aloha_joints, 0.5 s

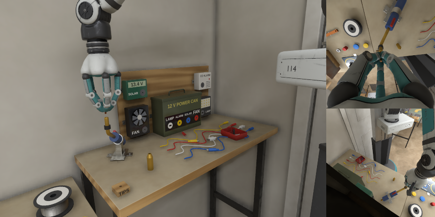R joints 22 41 88 0 51 -170, 614 -229 1074, 0 0 -100, -84 54 0, 3, tips 0 -8 147, 8 -2 150, 6 8 147, -6 8 147, -9 -3 147. Torso joints 844. Camera 529 363 1194, -14 -96 -23, -99 15 -4
[0.392, 0.714, 1.542, 0.000, 0.887, -2.965, 0.02, 0.000, -0.008, 0.147, 0.008, -0.002, 0.150, 0.006, 0.008, 0.147, -0.006, 0.008, 0.147, -0.009, -0.003, 0.147, 0.844]

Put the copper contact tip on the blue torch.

[0.393, 0.719, 1.542, -0.001, 0.880, -2.965, 0.00, 0.000, 0.003, 0.141, -0.015, 0.005, 0.134, -0.006, -0.008, 0.133, 0.007, -0.009, 0.134, 0.011, 0.007, 0.132, 0.844]
